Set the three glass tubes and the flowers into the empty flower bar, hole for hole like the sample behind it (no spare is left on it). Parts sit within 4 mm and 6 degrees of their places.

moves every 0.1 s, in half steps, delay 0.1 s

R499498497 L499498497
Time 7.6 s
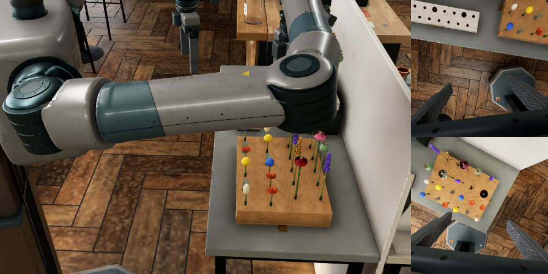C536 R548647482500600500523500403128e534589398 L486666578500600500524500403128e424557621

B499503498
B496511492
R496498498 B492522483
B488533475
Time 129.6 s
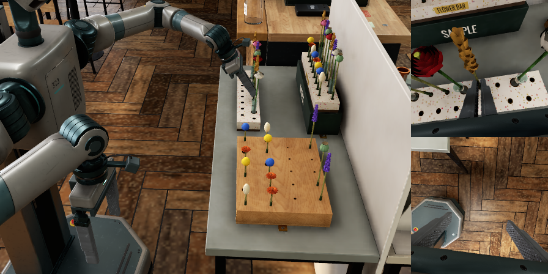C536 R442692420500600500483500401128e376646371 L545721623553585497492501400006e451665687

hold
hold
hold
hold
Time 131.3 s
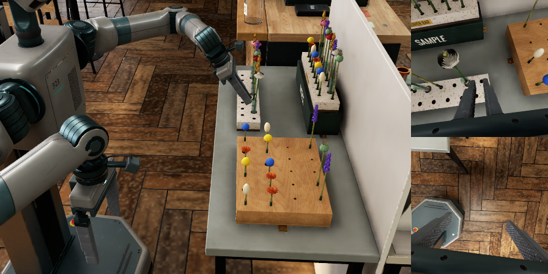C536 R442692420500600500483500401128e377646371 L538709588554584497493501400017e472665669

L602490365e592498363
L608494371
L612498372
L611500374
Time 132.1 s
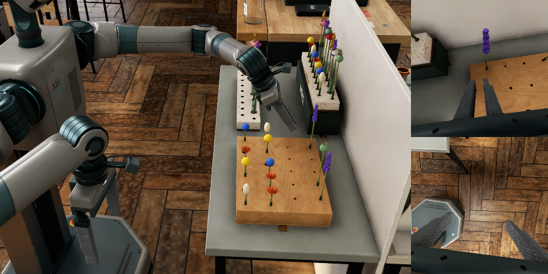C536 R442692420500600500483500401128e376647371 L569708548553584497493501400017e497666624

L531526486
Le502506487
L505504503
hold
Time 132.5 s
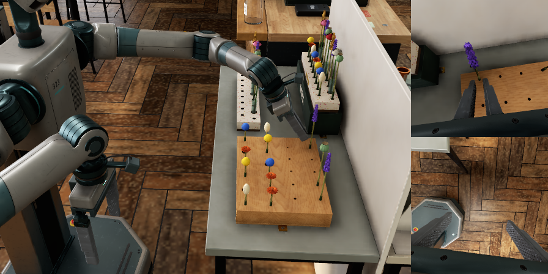C536 R442692420500600500483500401128e376647371 L577713541554584497493501400017e498668617

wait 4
L498498504
hold
L498500504
hold
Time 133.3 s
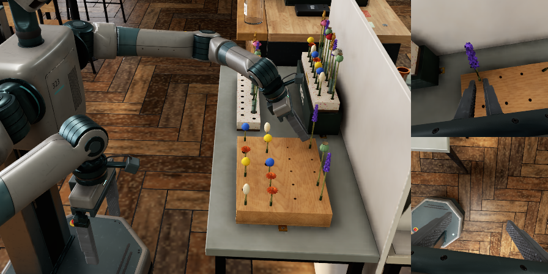C536 R442692420500600500483500401128e376646371 L577714541554584496493500400017e498668617

hold
hold
L510516503
L521532502
L529546501
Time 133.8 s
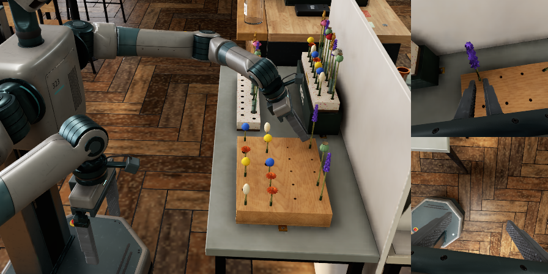C536 R442692420500600500483500401128e376646371 L578714541555584496492500400017e498668617

L529544501
L520532501
L511518501
hold
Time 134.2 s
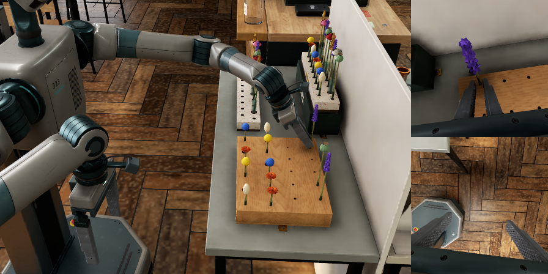C536 R442692420500600500483500401128e376646371 L582721541554584496493501400017e498671614

hold
hold
L499498502498500499490
hold
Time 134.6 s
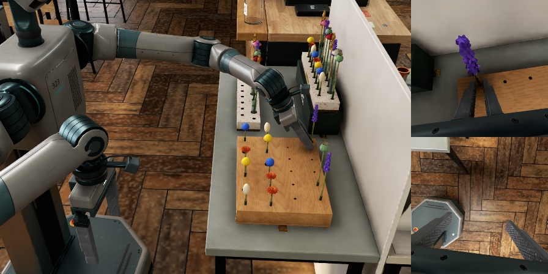C536 R442692420500600500483500401128e376646371 L583722541554584496492500400017e498672614

hold
L499498502500500500500
hold
hold
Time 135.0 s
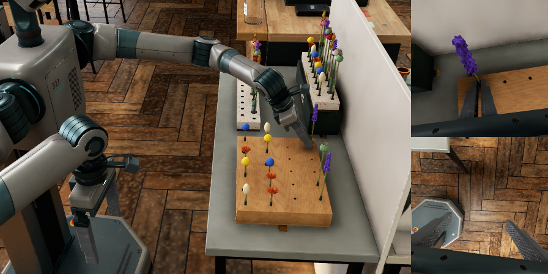C536 R442692420500600500483500401128e376646371 L583722541555584496492500400006e498672614

hold
hold
L499474502
L499448502e505470498
L499412502e508452497
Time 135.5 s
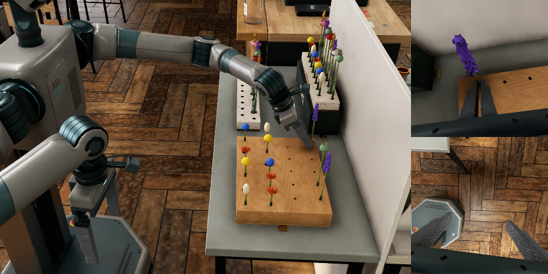C536 R442692420500600500483500401128e376646371 L583721541554584496492500400006e498672614

L494388504e509436500
L477382511
L454390522
L421412543
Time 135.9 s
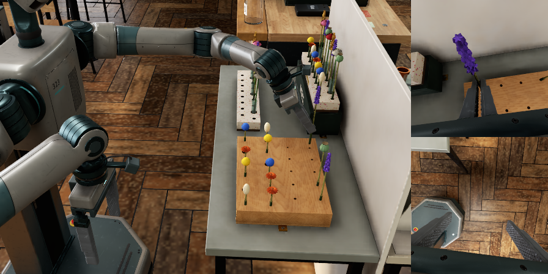C536 R442692420500600500483500401128e376647371 L581705542555584496492500400006e499663615

L394432566
L377454587
L372474602501500503500e459498620
L375492614e449502626
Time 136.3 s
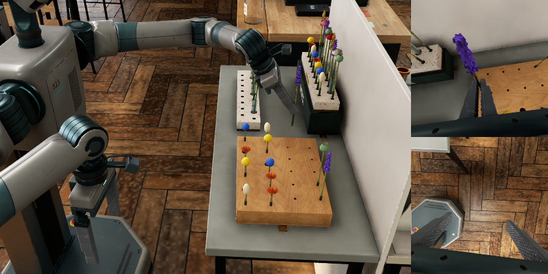C536 R442692420500600500483500401128e376647371 L566694551555583496492500400006e497659628

L382504622e438502635
Re504502500 L391514631
L399518637500500504500
L407522644
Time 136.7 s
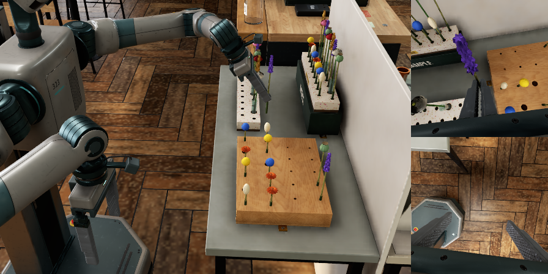C536 R442692420500600500483500401128e376647371 L548694570555584496492500400006e488659649

L416528648
L435532651
L459532647
L495528632
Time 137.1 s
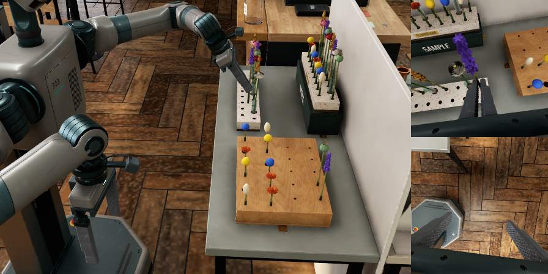C536 R442692420500600500483500401128e376646371 L536699594554584496492500400006e471660671

L528530607
L551534577
L557540548
L543544526
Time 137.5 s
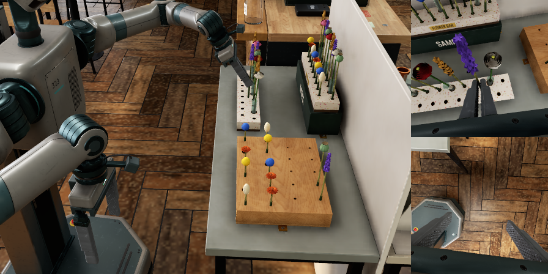C536 R442692420500600500483500401128e376646371 L540704610553585496492500400006e458661682

L523544511
L509532504
hold
hold
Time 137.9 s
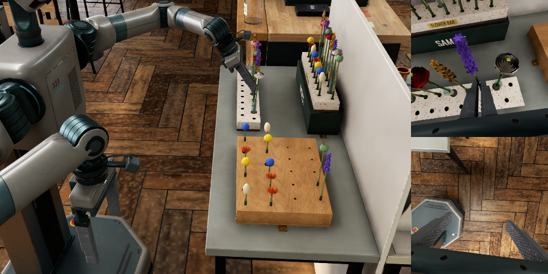C536 R442692420500600500483500401128e376646371 L544710612553585496492500400006e458664682

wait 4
L498498499
hold
L499498497
hold
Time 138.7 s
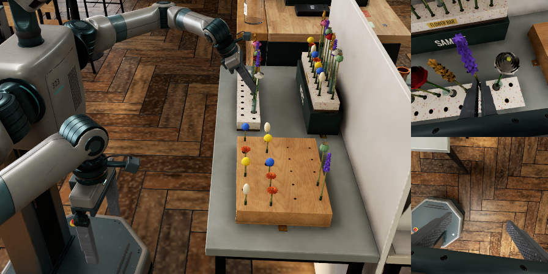C536 R442692420500600500483500401128e376646371 L544711612553585496492500400006e458664682

L498498499
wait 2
L497506501
L497514501502500501500
L497528501
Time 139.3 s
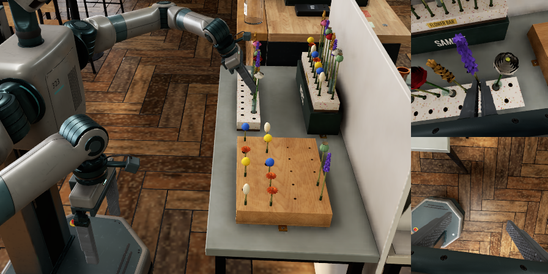C536 R442692420500600500483500401128e376646371 L544711612553585496492500400006e458664682

L497538501
L497544501
L499542502e497510501
L497534501
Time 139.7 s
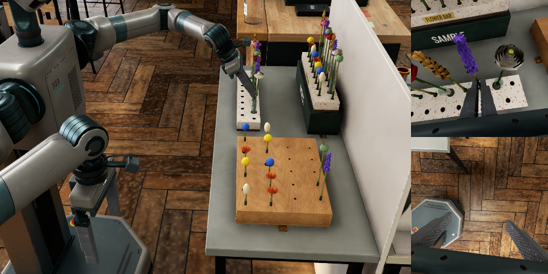C536 R442692420500600500483500401128e376646371 L544717612553585497492501400006e458666682

L499522502
hold
L497504501501500498511
hold
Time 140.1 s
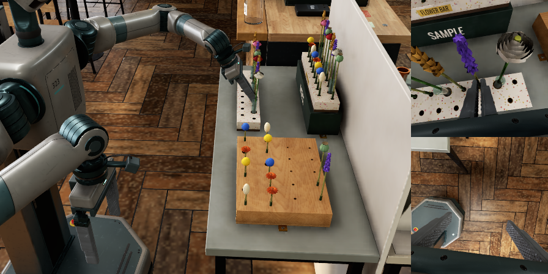C536 R442692420500600500483500401128e376646371 L544721612553585497492501400006e457667682

hold
hold
hold
hold
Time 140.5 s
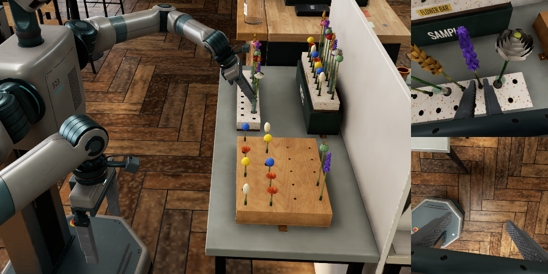C536 R442692420500600500483500401128e376646371 L544721612553585497492501400017e457667682

hold
hold
hold
L479488501
L458478499
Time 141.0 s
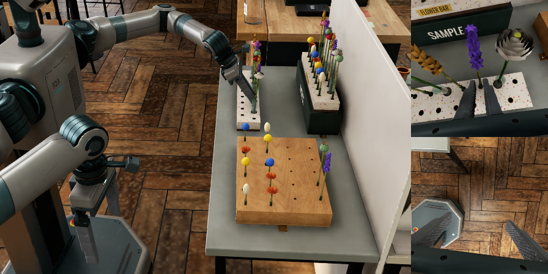C536 R442692420500600500483500401128e376646371 L544721612553585497492501400017e457667682

L443462485
L440448464
L449434426
L464426388
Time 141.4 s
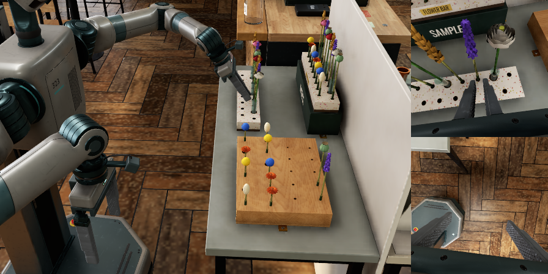C536 R442692420500600500483500401128e376646371 L537717610554584497492501400017e455666683

L485428359e612494404
L503436343e627492378
L520448336e628490362
L531460333498500499500e620490352
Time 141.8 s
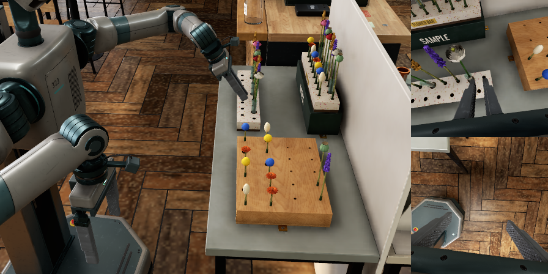C536 R442692420500600500483500401128e376646371 L533706590553584497492501400017e470665671

L542472333
L548478334
L554486335
L559492335499500497500
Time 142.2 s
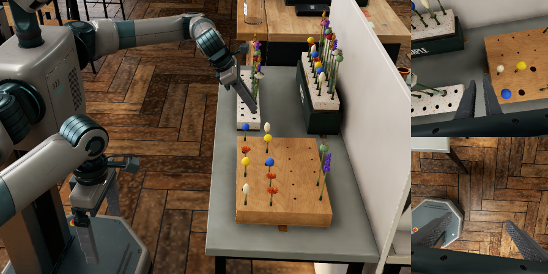C536 R442692420500600500483500401128e377647371 L540701564553585497493501400017e488663647

L562498337
L566504339e544494339
L571508341e533494338
L574514345497500496500e522494342
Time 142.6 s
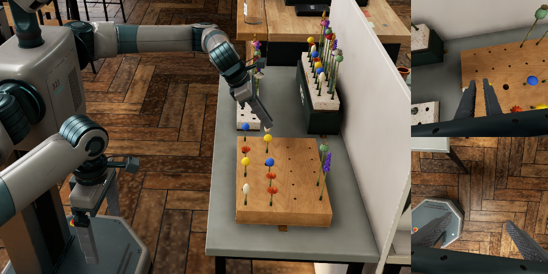C536 R442692420500600500483500401128e377647371 L550700537553584497493501400017e498663621

L578524347e512502341
L580532352e503502336
L579540367
L574546390
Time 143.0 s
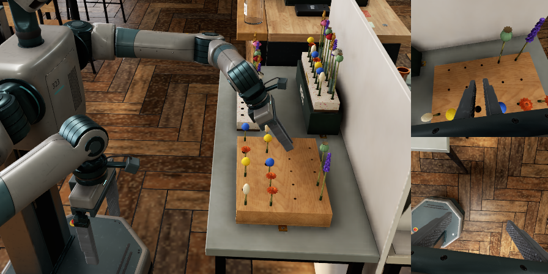C536 R442692420500600500483500401128e376646371 L562704512554584497493501400017e501662595

L564546424
L550544458
L530532484
hold
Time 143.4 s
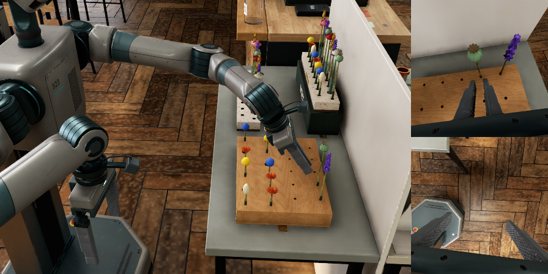C536 R442692420500600500483500401128e377646371 L572711497554584497493501400017e499663576

hold
hold
hold
hold
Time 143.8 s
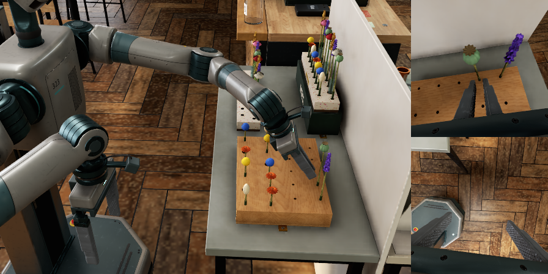C536 R442692420500600500483500401128e377646371 L574714496555584496493500400017e498665574

hold
L500498504
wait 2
L511516505
L522534504
L530546503
